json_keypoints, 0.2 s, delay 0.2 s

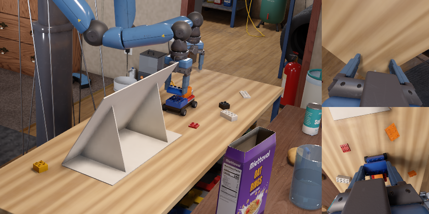R 530 112 964, 0 0 -100, -95 -30 0, 63. L 237 515 888, 0 0 -100, -55 -84 0, 85. Base. Camera 1798 -1266 1687, -64 66 -39, 69 72 7
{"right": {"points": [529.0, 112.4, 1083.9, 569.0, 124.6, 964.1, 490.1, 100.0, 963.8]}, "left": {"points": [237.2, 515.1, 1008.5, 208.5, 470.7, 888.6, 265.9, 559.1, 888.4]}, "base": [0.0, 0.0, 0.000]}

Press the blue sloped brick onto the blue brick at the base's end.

{"right": {"points": [526.7, 114.6, 1067.5, 562.1, 125.5, 947.7, 492.4, 103.5, 947.4]}, "left": {"points": [237.3, 515.2, 1008.7, 208.6, 470.7, 888.8, 266.1, 559.1, 888.6]}, "base": [0.0, 0.1, 0.000]}
